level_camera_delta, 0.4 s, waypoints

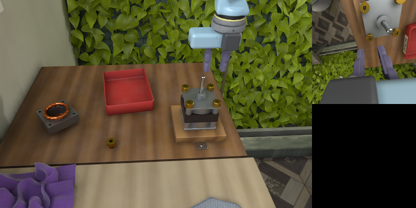R 151 308 518, 0 100 -1, -100 0 -6, 26. Camera 463, 0 63 77, 100 -1 0

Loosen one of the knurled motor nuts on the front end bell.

R493549496500506500500
